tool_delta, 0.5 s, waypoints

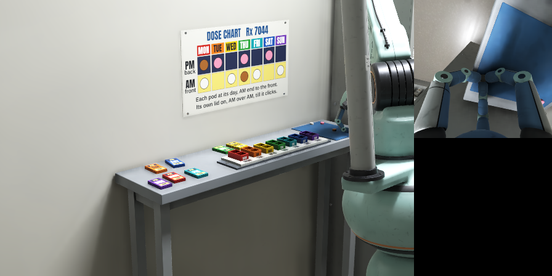R 488 560 1986, 0 100 1, -49 -1 87, 9, tips 0 -13 134, 11 6 134, -10 6 134. Base. Camera 1416, 0 28 96, 100 2 0

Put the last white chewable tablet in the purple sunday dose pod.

R503500481500500500491t500503496i495497495m505497495 B500500500
